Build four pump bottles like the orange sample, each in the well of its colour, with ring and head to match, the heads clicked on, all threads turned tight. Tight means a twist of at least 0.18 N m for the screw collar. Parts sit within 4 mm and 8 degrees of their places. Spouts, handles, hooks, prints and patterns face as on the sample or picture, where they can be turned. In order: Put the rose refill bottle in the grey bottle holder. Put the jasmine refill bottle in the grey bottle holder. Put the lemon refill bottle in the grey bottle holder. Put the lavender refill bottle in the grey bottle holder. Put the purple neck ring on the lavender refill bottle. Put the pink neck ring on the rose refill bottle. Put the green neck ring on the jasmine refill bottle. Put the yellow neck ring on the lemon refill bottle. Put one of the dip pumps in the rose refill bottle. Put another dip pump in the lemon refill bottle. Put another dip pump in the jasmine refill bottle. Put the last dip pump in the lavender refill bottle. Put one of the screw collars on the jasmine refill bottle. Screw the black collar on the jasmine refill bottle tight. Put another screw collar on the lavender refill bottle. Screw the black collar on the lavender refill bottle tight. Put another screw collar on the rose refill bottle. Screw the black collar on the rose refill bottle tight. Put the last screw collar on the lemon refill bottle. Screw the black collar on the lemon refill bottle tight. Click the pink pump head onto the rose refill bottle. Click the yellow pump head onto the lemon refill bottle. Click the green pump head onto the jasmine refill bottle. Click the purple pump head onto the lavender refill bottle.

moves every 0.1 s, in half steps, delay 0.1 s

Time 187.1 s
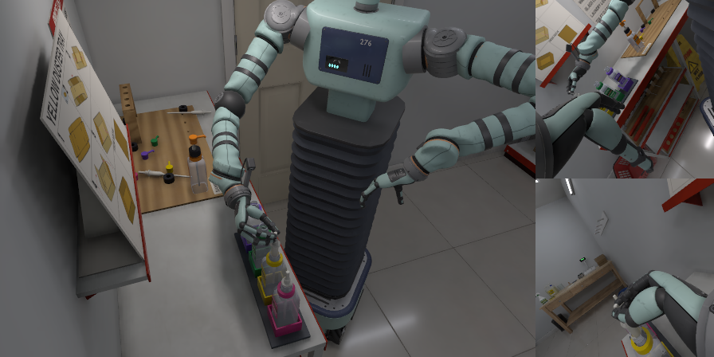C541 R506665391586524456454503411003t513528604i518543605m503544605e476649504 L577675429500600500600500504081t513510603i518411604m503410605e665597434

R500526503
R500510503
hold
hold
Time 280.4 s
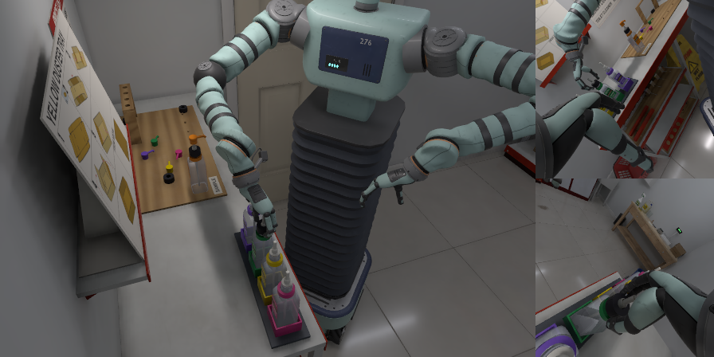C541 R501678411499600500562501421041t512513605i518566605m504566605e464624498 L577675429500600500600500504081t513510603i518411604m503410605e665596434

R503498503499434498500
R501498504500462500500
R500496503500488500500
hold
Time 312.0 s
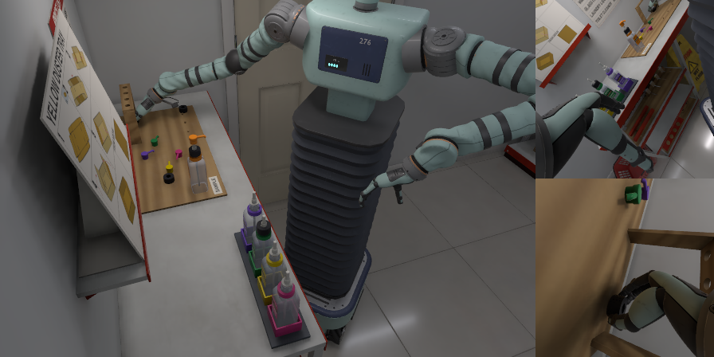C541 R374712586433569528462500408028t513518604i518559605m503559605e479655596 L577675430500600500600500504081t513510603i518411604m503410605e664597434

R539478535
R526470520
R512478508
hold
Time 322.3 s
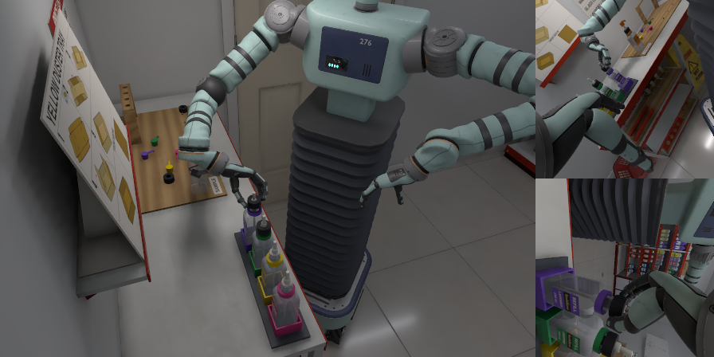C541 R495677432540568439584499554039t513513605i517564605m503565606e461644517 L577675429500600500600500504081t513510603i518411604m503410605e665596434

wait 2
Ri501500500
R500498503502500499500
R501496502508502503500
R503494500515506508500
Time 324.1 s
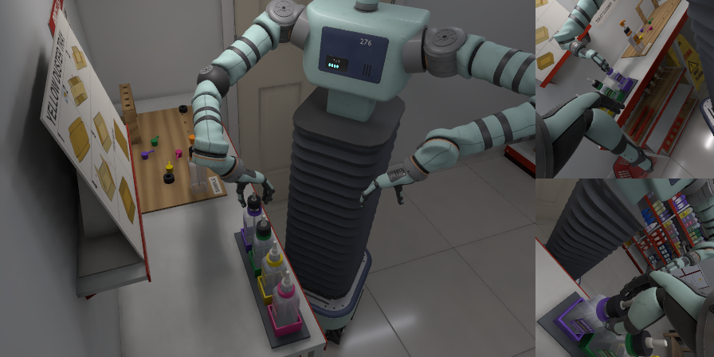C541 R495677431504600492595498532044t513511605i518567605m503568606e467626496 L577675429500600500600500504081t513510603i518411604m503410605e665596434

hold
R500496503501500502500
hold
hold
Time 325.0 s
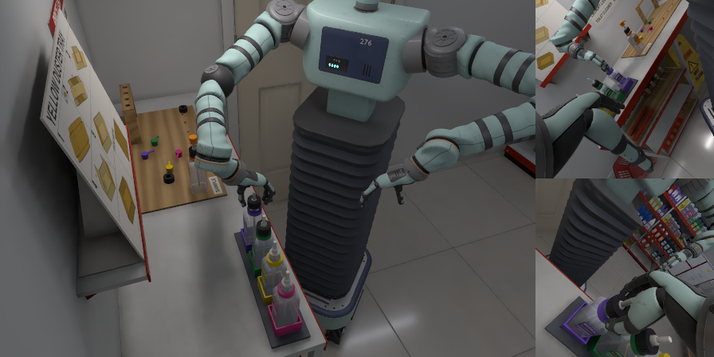C541 R495677431500600500595500530044t513511605i518567605m503568606e470624493 L578675429500600500600500504081t513510603i518411604m503410605e665596434

hold
Rt500501500i500499500m501498499
Rt500505500i500495500m501494499
hold
R500498506500502500500t500505500i500495500m500495500
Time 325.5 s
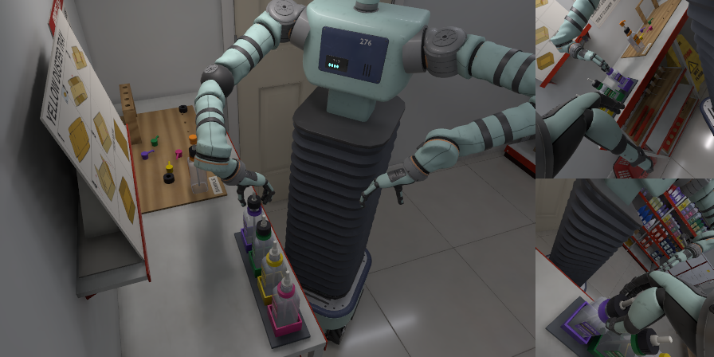C541 R495677431500600500595500530039t513513605i518564605m504564605e470624493 L577675429500600500600500504081t513510603i518411604m503410605e665596434

Rt500505500i500496500m500496500
R498496504500504500500t500505499i500496499m500499500
R498496504500510500500t501517496i499489498m500495499
R500498503500530500500t502528490i499482494m500492497
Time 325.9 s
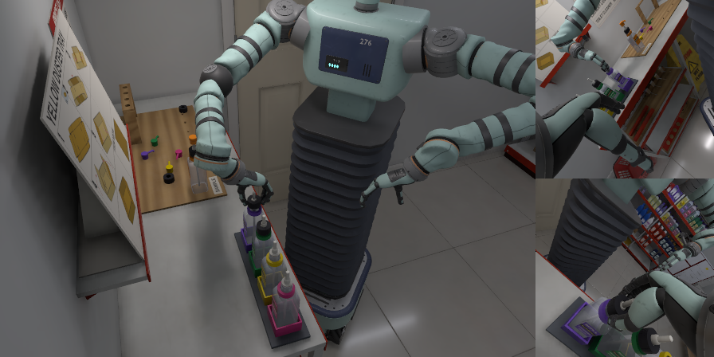C541 R495677432500600500596500527031t513517604i518560605m504561605e469624494 L577675429500600500600500504081t513510603i518411604m503410605e665596434

R498498501500552500500t502526491m500491497
R498498504498572501500t503523493i499483495e448506556
R498498504497586500500t503519495i499486497m500492498
R497498503499592498500t503515496i499489497m500494498
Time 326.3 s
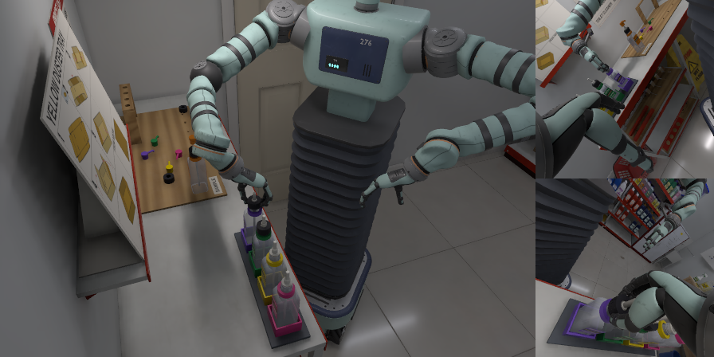C541 R495677431499600500598501482027t512520604i518559605m503560605e461626502 L577675429500600500600500504081t513510603i518411604m503410605e665596434

R497496503499594498500t502511497i499492498m500496499
R498498501499594498500t502508499i499494499m501497500
R500498503499590498500t501506499i499495499m501498500
R500498503500582500500t501505500i500496500
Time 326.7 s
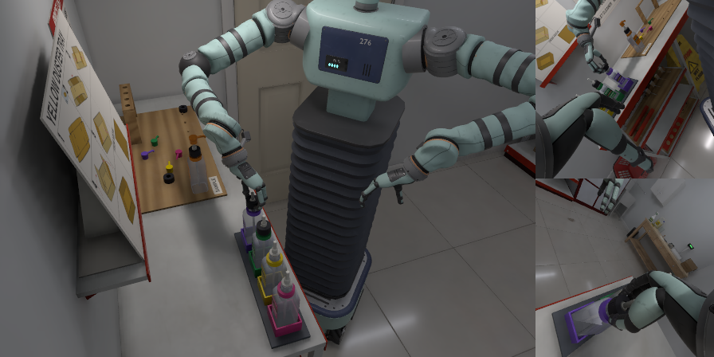C541 R495677431500600500563500422029t513518604i518560605m503560605e452624514 L577675430500600500600500504081t513510603i518411604m503410605e665596434

R500498503500580500500t501505499m500499499
R500498503500584500500i500497500m500499500
R498498501500588500500t501504499
R498498501498592501500m500499500
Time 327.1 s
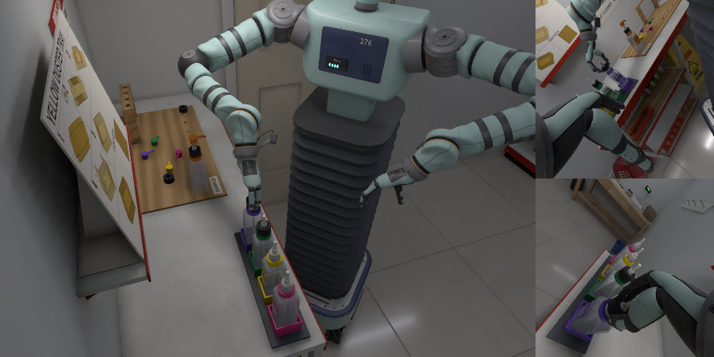C541 R495677432500600501504501400030t513518604i518560606m504560605e451623516 L577675429500600500600500504081t513510603i518411604m503410605e665596434

R498500501498596501500t501505499i499496499
R500500503500596500500t501506499m500498499
R500498503501594502500t501508499i499495499
R500498503501584502500t502510498i500494498m500497499
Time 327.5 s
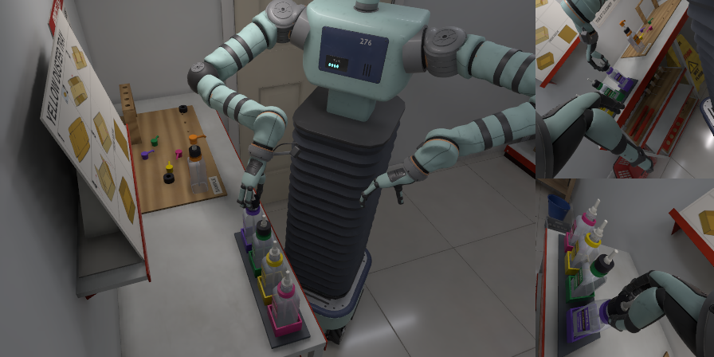C541 R495677432501600500437500422030t512517604i518560605m504560605e458629508 L577675429500600500600500504081t513510603i518411604m503410605e665596434

R500498503501568502500t502511498i500492498
R500498503501538502500
R498498504501512502500t502511498
Rt502512498m500496499
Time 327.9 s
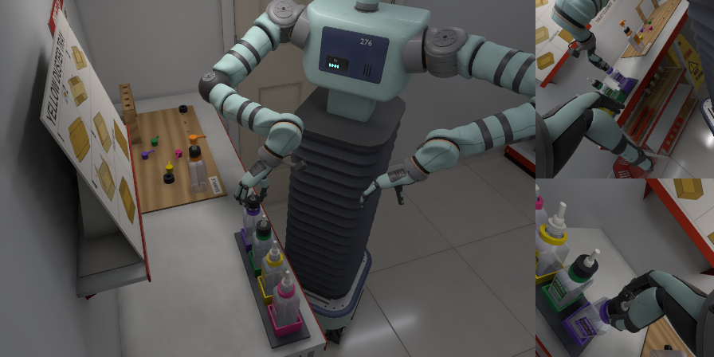C541 R495677431500600500412500453029t513518604i518559605m503560605e466632500 L578675429500600500600500503081t513510603i518411604m503410605e665596434

R498496504
Rm500497499
Rt501508498i499494499
Rt500503500i500498500m500499500
Rt500499500i500501500m500501500
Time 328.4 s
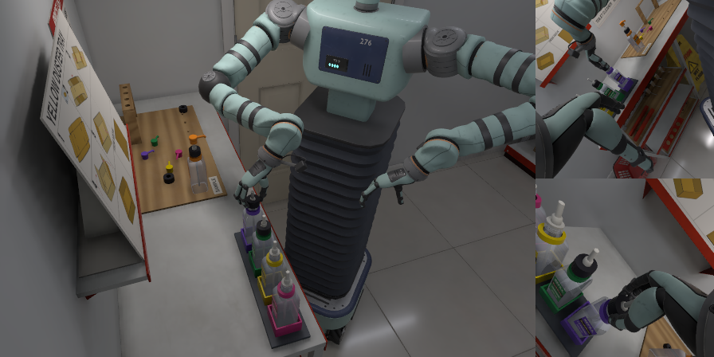C541 R495677431500600500411500454029t513518604i518560605m503560605e467631499 L577675429500600500600500504081t513510603i518411604m503410605e665596434

R500498503500496500500t500499500i500501500
R498498504500488500500t500498500i500502500m500502500
R498498504500468500500t500498500i500502500m500503500
R500498503500444500500t500496500i500504500m500504500
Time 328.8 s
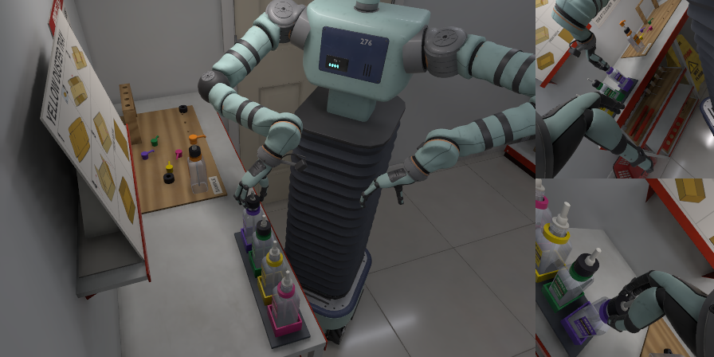C541 R495677431499600501415500447033t513516604i518561605m503561605e466632500 L578675429500600500600500504081t513510603i518411604m503410605e665596434

R500498503499420498500m500504500
R500496503499404498500
R498496504500398500500
R500496503499398498500i500501500
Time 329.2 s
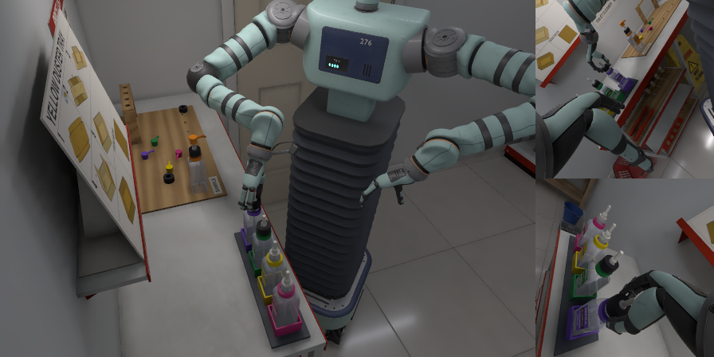C541 R495677432499600501463500407040t513513604i518565605m503565605e457630510 L577675429500600500600500504081t513510603i518411604m503410605e665596434

R500496503500402497500
R498496501500408497500
R500496500499410498500m500501500
R500496500499412498500
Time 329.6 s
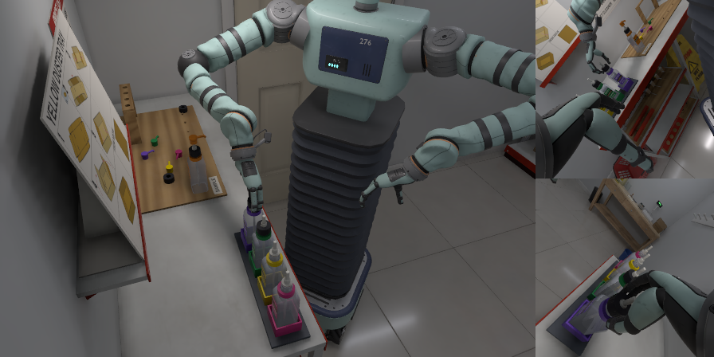C541 R495677432499600500536501407041t513512604i518566605m503566605e450624516 L577675429500600500600500504081t513510603i518411604m503410605e665596434

R500496500500410497500
R501496502502404499500
R503496503500400500500
R503496503499398498500
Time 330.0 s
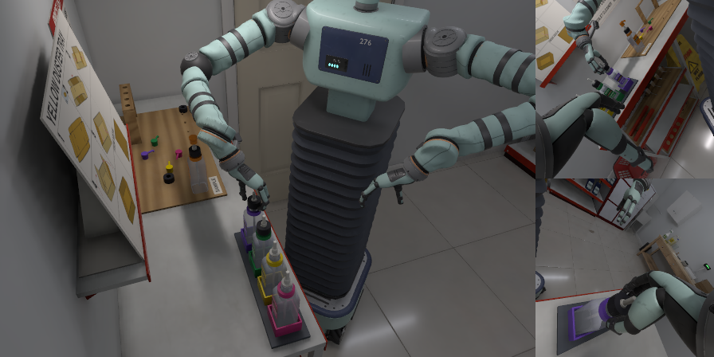C541 R495677432499600500588501453041t513512604i518566605m503566605e453623511 L577675429500600500600500504081t513510603i518411604m503410605e665596434

R503496503499398498500
R503496503500400500500
R501496504501410502500
R501496504500426503500
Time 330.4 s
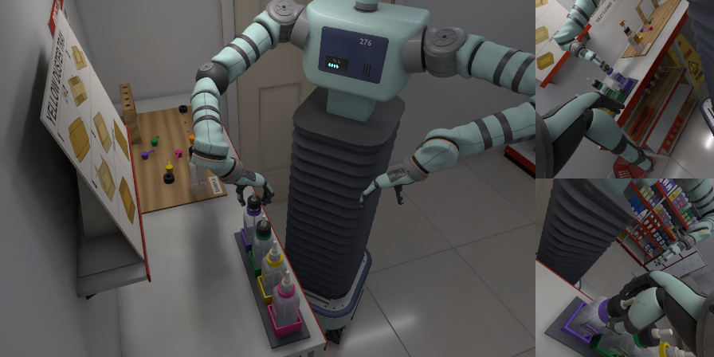C541 R495677431502600499596498527041t513512604i518566605m503566605e466624496 L577675429500600500600500504081t513510603i518411604m503410605e665596434

R501496504500456503500
hold
hold
R495498504
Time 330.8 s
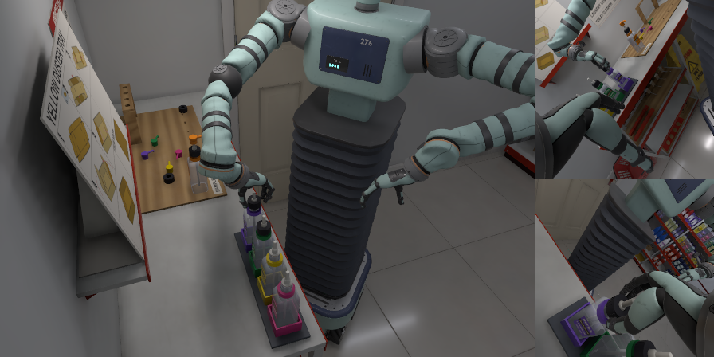C541 R495677432501600500585499552041t513512604i518566605m503566605e475622488 L578675429500600500600500504081t513510603i518411604m503410605e665596434

hold
hold
Rt500503500i499497500m500497500
Rt500505500i499495500m500495500
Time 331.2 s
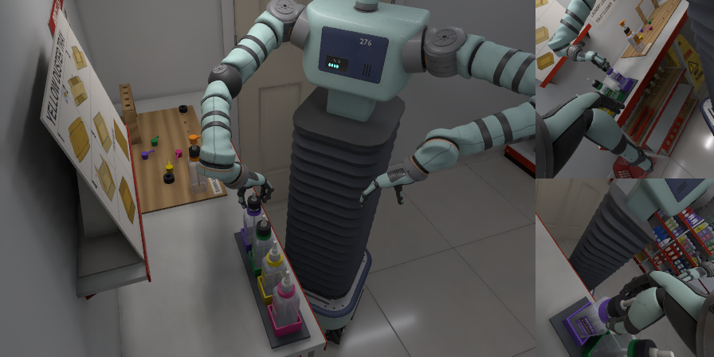C541 R495677431501600500586499552041t513512604i518566605m503566605e476622488 L577675429500600500600500504081t513510603i518411604m503410605e665596434

R500498506500502500500t500505500
Rt500505500i500496500m500495500e503510503
R498496504500504500500t501510498i500493499m500497499
R500496503500512500500t502523494i500485496m501493498
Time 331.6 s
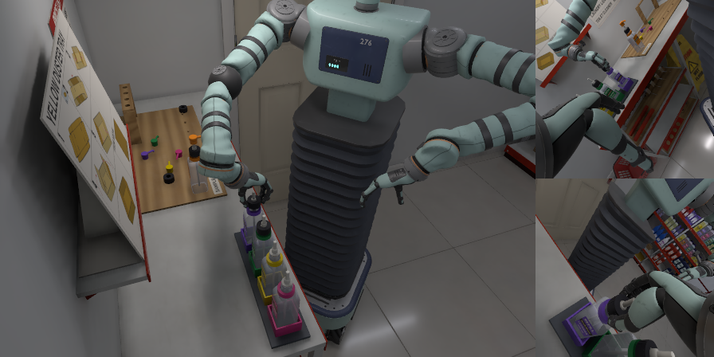C541 R495677432501600500586499551032t513517605i517561605m503561605e475623489 L578675429500600500600500504081t513510603i518411604m503410605e665596434

R500498503500534500500t503531489i499479493m501491497
R498498504500558500500t502525492i499482495m500493498
R498496504498582501500t503522493i499484495m500492498
R498496504497600500500t503518495i500487497m500495499
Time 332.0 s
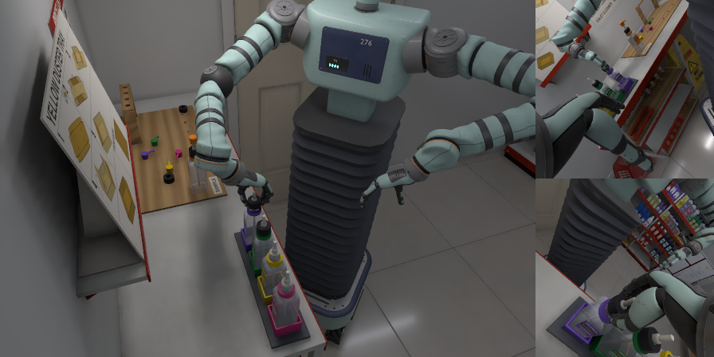C541 R495677431500600500598500519027t511520604i517560605m503559605e469625494 L578675429500600500600500504081t513510603i518411604m503410605e665596434

R498498504499606498500t503513497i500490498m500496499
R498498504499606498500t503509498i500492499m500498500
R498498501499604498500t503506499i500494499
R498498501499600498500t502505499i500495499m500499500
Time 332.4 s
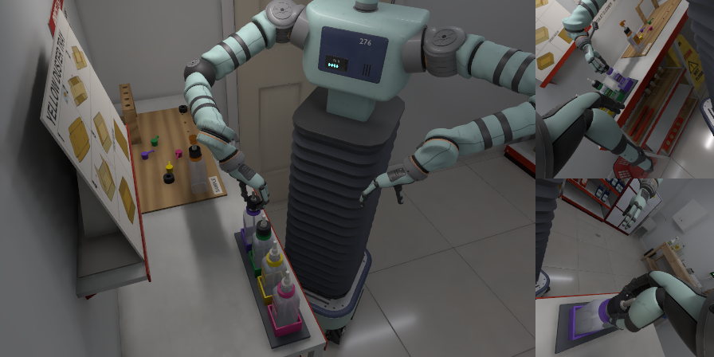C541 R495677432499600500582501443028t512519604i518560605m503560605e455628511 L577675430500600500600500504081t513510603i518411604m503410605e665596434

R500498503499594498500t501504499i499496499
R500498503499588498500t501503500
R500498503500590500500i499497500m501500500
R500498503500596500500t502506499i500495499m500499500
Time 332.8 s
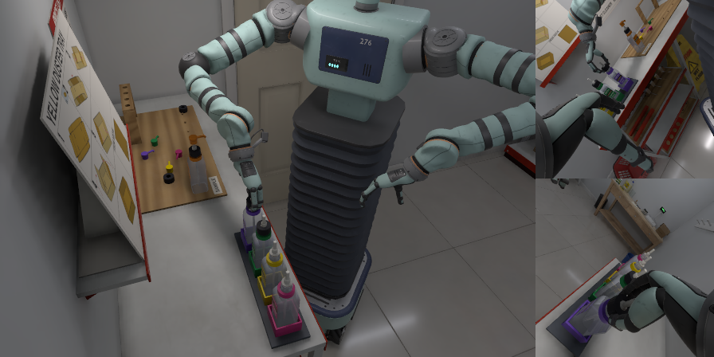C541 R495677432500600500525500403030t513518605i518560605m503560605e451626517 L577675429500600500600500504081t513510603i518411604m503410605e665596434

R500498503498602501500t502508498i500494499
R500498503498606501500t502507499i500495499
R498498501501606502500t501506499
R498498501501604502500t501507499
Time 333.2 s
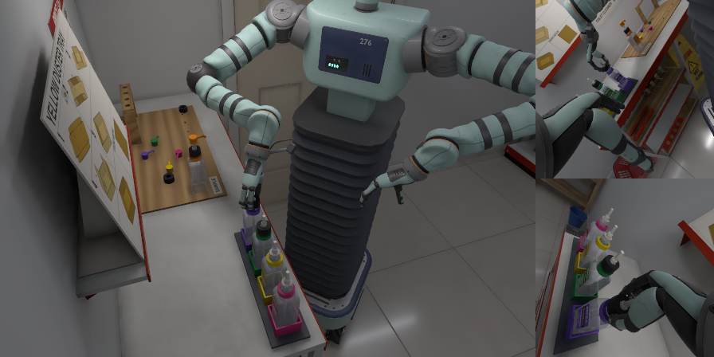C541 R495677432501600500449500414029t513518604i518560605m503560605e457632512 L577675429500600500600500504081t513510603i518411604m503410605e665596434

R501498502500594503500
R503498503500578503500t502507499e552502450
R501498504501546502500
hold
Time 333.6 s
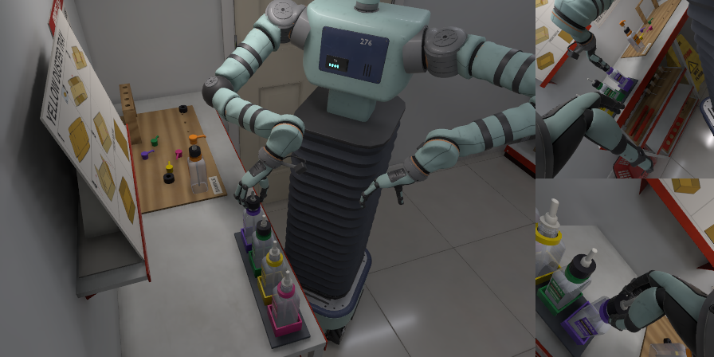C541 R495677431500600500408500461029t512518604i518560605m503560605e469635500 L578675429500600500600500503081t513510603i518411604m503410605e665596434

Rt502506499
hold
hold
hold
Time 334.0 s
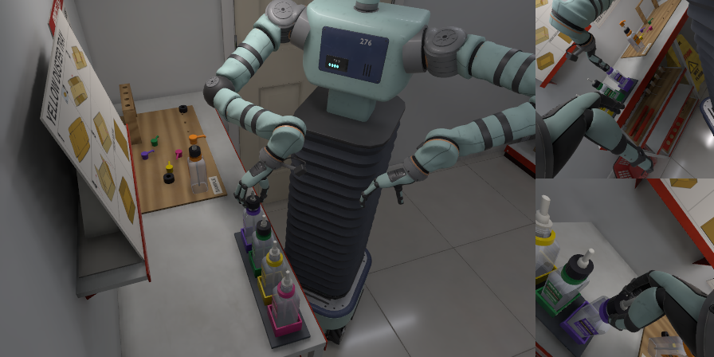C541 R495677432500600500407500464029t513518604i518560605m503560605e470635499 L577675429500600500600500503081t513510603i518411604m503410605e665596434

Rt501503500i500498500
Rt499500500i500499500m500499500
R498498504500496500500t500499500i500501500m500501500
R498498504500488500500t500498500i500502500m500502500
R500498503500468500500t500498500i500503500m500503500
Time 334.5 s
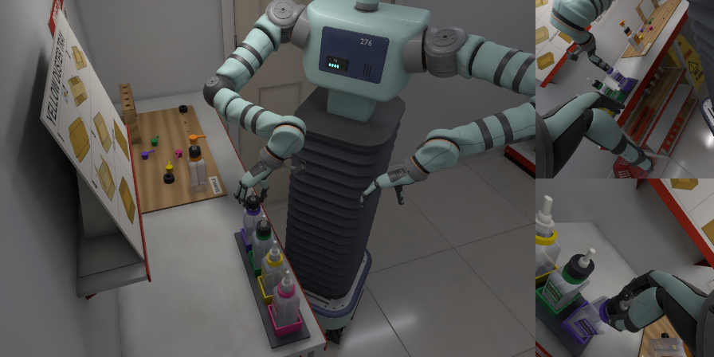C541 R495677432499600500408500461032t513516605i518561606m503560605e469635499 L578675429500600500600500504081t513510603i518411604m503410605e665596434

R500498503500446500500t500497500i500503500m500504500
R497496503500424500500t500497500i500504500m500505500
R498496504499408498500e443476550
R500496503499402498500
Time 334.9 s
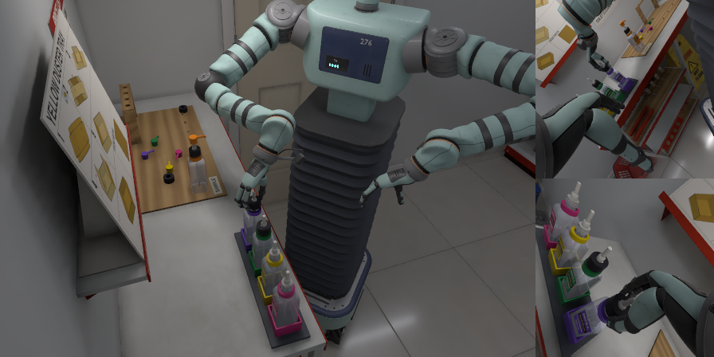C541 R495678432499600501436500423039t513514605i518565606m503565605e463634505 L578675429500600500600500503081t513510603i518411604m503410605e665596434

R500496503499402498500t500499500
R500498503500402497500
R501498502502404499500
R500496500499410498500
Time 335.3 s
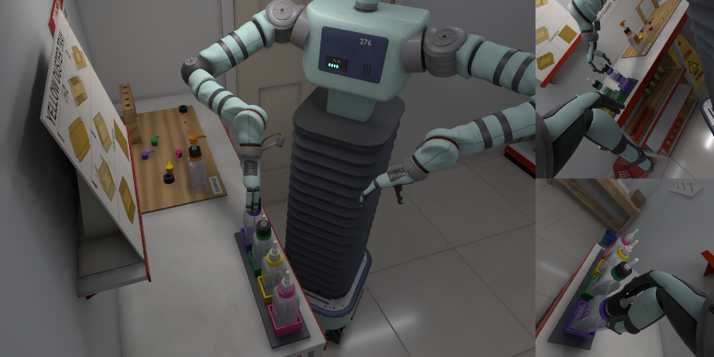C541 R495678432499600501506501400041t513513605i518566606m503566605e452628516 L577675430500600500600500504081t513510603i518411604m503410605e665596434

R498494501500414497500
R498494501500412497500
R500496500500410497500
R501496502499406498500
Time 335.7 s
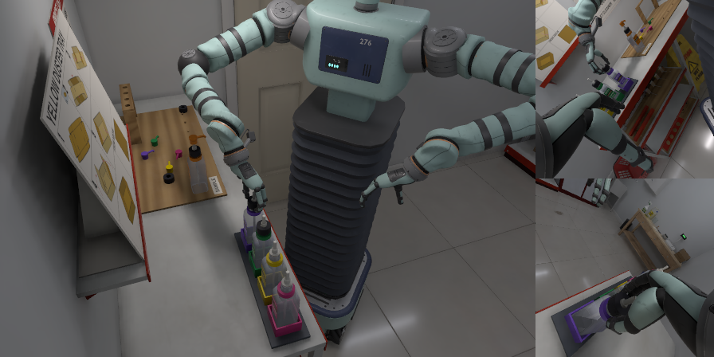C541 R495678432499600500567501426041t513513605i518566606m503566605e451623515 L577675429500600500600500504081t513510603i518411604m503410605e665596434

R503496503499400498500
R503496503500400500500
R503496503500404500500
R503496503500412500500
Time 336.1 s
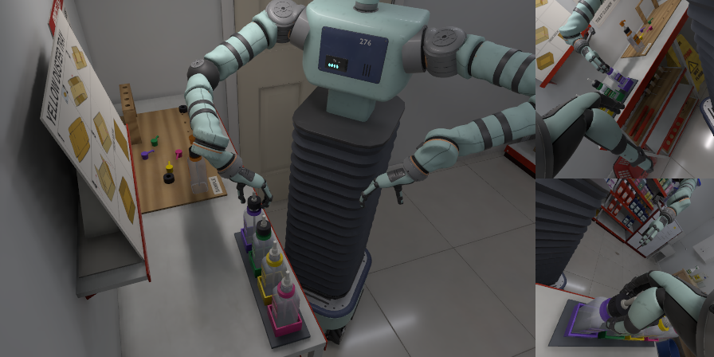C541 R495678432501600499600499491041t513513605i518566606m503566605e459625504 L577675429500600500600500504081t513510603i518411604m503410605e665596434

R500496503500428503500
R500496503500460503500
R501496504501486502500
hold
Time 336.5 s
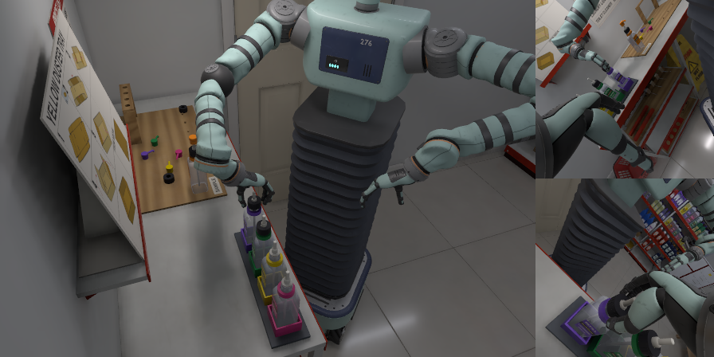C541 R495677432501600500594499534041t513513605i518566606m503566605e470623493 L578675429500600500600500503081t513510603i518411604m503410605e665596434

hold
hold
hold
Rt500506500i500495500m500495500
R501496502498502501500
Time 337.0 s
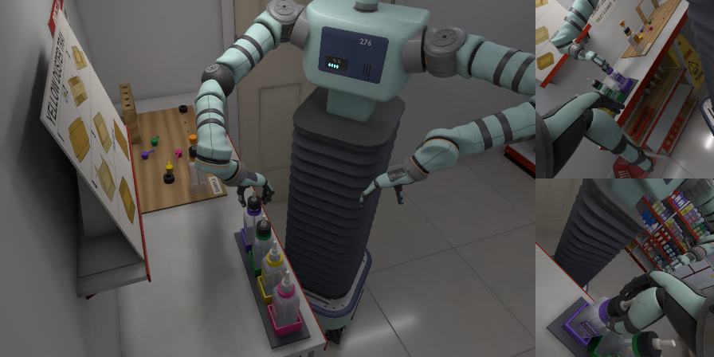C541 R495677432501600500594499534041t513513605i518566606m503566605e470623492 L577675429500600500600500504081t513510603i518411604m503410605e665596434

R500494500i500494500m500495500
R500494503500502500500t500505499i500496499
R500496503500504500500t501515497i499490498m500495499
R500496503499510498500t502523493i499485496m500493498
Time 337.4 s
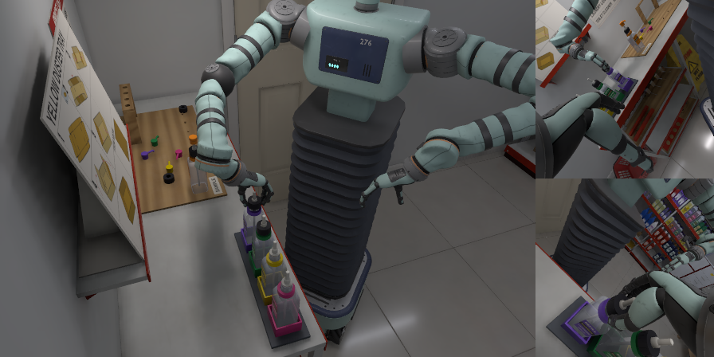C541 R495677431500600500594500533031t513517605i518561606m503561605e470623492 L577675429500600500600500504081t513510603i518411604m503410605e665596434

R500496503499532498500t502521494i499486497
R500498503500556500500t502518495i499487497
R498498504500578500500t502513497i500489498m501495499
R498498504500594500500t502510498i500492498m501496499
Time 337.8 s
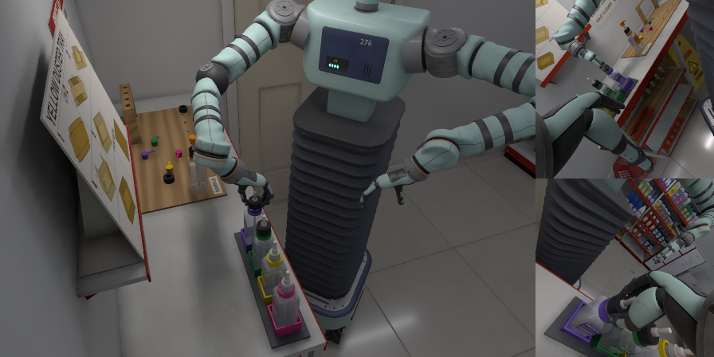C541 R495677431500600500600500509028t512520604i518561605m503560605e465625498 L578675429500600500600500504081t513510603i518411604m503410605e665596434

R498498504499600498500t502507499i500494499m501497499e446496566
R498498504499600498500t501505499i499495499m500498499
R498498501500596500500t501504499i499496499
R500498503500592500500i499497500m500499500
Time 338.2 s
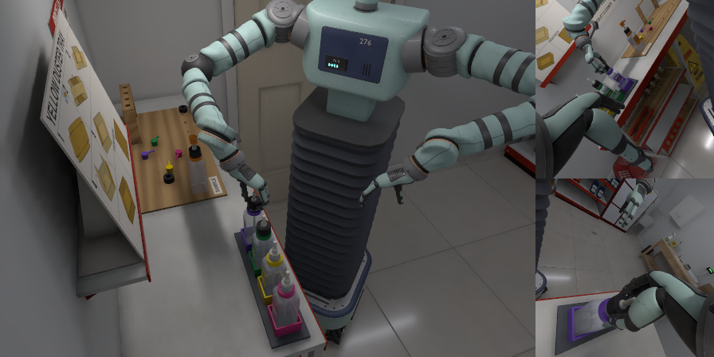C541 R495677431499600500580501440029t512519605i518560605m504560605e453623512 L577675430500600500600500504081t513510603i518411604m503410605e665596434

R501496502497586500500t501504500e489494515
R501496502497582500500t502507499i500496499
R500498503499588498500t502508499i500495499
R498496501500594500500t502506499i500496499
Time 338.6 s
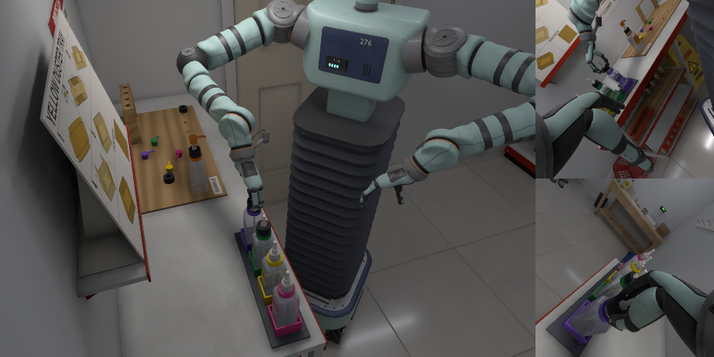C541 R495677431499600500525500403030t512518605i518561606m504560605e450622516 L577675429500600500600500504081t513510603i518411604m503410605e665597434

R498496501500598500500t502505499i500497499
R498496501498602501500t502504500
R498498501500604503500t501503500i499498500m500499500
R500498503501600502500t501505499i499496499
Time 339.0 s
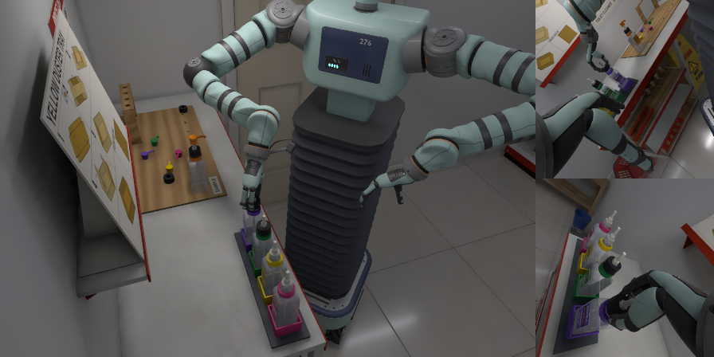C541 R495677431500600500453500412030t513518605i518561605m504560605e456627509 L577675430500600500600500504081t513510603i518411604m503410605e665596434

R500498503501588502500i499496500
R500498503500572503500t501505499i500497499
R500496503500542503500t502504499i500497500
R498496504501514502500m500499499
